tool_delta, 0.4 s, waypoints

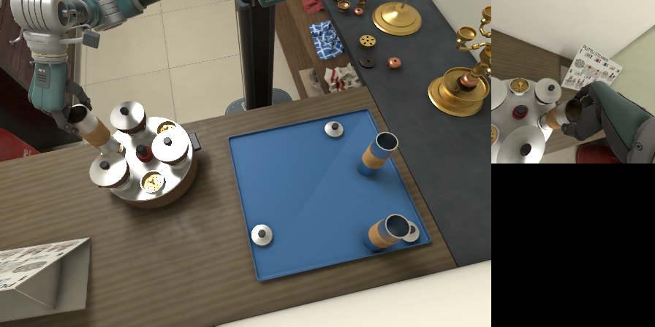R -407 548 382, 1 100 1, -29 1 -96, 30, tips 15 15 124, 16 76 125, 6 45 62, -10 43 56, -22 42 51. Base. Camera 811, -5 90 43, 100 5 0

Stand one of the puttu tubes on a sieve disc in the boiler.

R501501518500500500485t503532491i503468490m500500500r500500500l500500500 B500500500
